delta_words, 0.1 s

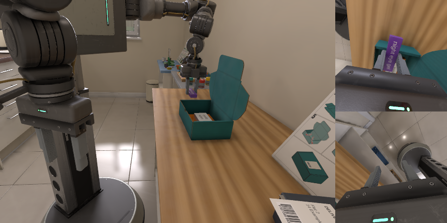R -181 225 287, 0 100 0, -96 0 28, 60. L 124 248 843, 0 100 0, 99 0 13, 29. Base. Camera 366, 2 39 92, 100 -5 0

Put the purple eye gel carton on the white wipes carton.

R right 0 L right 16 down 2 near 50 tipaway 0 close 2 B500500500
